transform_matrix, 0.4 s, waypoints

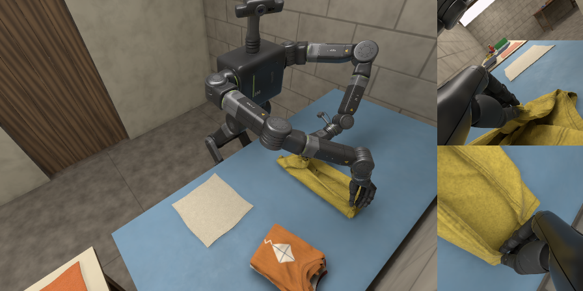R 620 -44 854, 23 -47 -85, 6 88 -47, 0, tips 14 39 125, 23 50 126, 3 51 126, -13 47 122, -28 49 110. L 338 2 892, -11 -50 -86, 16 84 -51, 0, tips 15 -41 125, 21 -53 126, 4 -51 126, -12 -47 122, -28 -49 110. Base. Camera 756 -721 1712, -61 39 -69, 61 79 -9
right matrix: -0.971 0.064 0.231 0.620 -0.053 0.882 -0.468 -0.044 -0.234 -0.467 -0.853 0.854; gripper: 0.000; thumb: 0.014 0.039 0.125; index: 0.023 0.050 0.126; middle: 0.003 0.051 0.126; ring: -0.013 0.047 0.122; little: -0.028 0.049 0.110
left matrix: -0.981 0.159 -0.110 0.338 0.193 0.845 -0.499 0.002 0.014 -0.511 -0.859 0.892; gripper: 0.000; thumb: 0.015 -0.041 0.125; index: 0.021 -0.053 0.126; middle: 0.004 -0.051 0.126; ring: -0.012 -0.047 0.122; little: -0.028 -0.049 0.110
base: 0.000 0.000 0.000

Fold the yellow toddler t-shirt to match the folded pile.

right matrix: -0.969 0.067 0.236 0.619 -0.060 0.868 -0.493 -0.040 -0.238 -0.492 -0.837 0.845; thumb: 0.016 0.060 0.118; index: 0.020 0.040 0.122; middle: 0.004 0.046 0.123; ring: -0.013 0.048 0.122
left matrix: -0.972 0.193 -0.131 0.338 0.233 0.820 -0.523 0.014 0.007 -0.539 -0.842 0.872; thumb: 0.017 -0.060 0.117; index: 0.020 -0.040 0.122; middle: 0.005 -0.045 0.123; little: -0.028 -0.050 0.109
